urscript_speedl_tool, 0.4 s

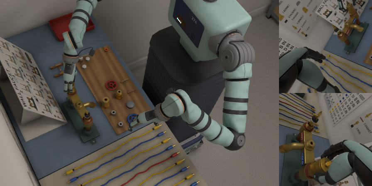R -162 1281 785, -1 100 1, -21 1 -98, 33, tips 13 16 104, 20 62 105, 5 62 105. L 129 1213 583, 0 100 0, 98 0 17, 81, tips 13 10 103, 18 -89 104, 3 -90 105. Base. Camera 1458, 8 86 51, 100 -9 0

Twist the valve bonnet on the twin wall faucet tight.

speedl(in_tool([-0.003, 0.000, 0.001, 0.00, -0.01, -1.79]), a=5) # right
rq_move(216) # right
set_thumb([-0.001, 0.012, 0.001]) # right
set_index([0.000, -0.014, 0.000]) # right
set_middle([0.000, -0.014, 0.000]) # right
speedl(in_tool([-0.001, -0.001, 0.001, 0.00, 0.00, 0.00]), a=5) # left
rq_move(0) # left
set_thumb([0.000, 0.000, 0.000]) # left
set_index([0.000, 0.000, 0.000]) # left
set_middle([0.000, 0.000, 0.000]) # left
set_base([0.000, 0.000, 0.000])
